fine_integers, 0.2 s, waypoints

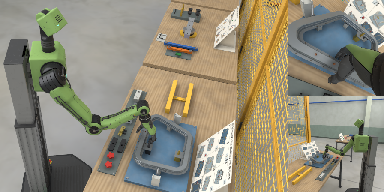R 553 -219 48, -35 17 -92, 81 -44 -39, 74, tips 15 3 125, 21 92 125, 5 92 125, -12 96 122. Base. Camera 228 -1468 1403, 18 75 -63, 98 -17 8
55306,-21901,4794,-23970,-14282,3031,7356,1489,347,12466,2132,9167,12516,452,9239,12463,-1222,9565,12175,0,0,0

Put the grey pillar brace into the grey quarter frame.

55221,-21870,4882,-23817,-14248,3094,7255,1510,362,12479,2143,9132,12528,454,9087,12470,-1210,9097,12179,1,0,-1
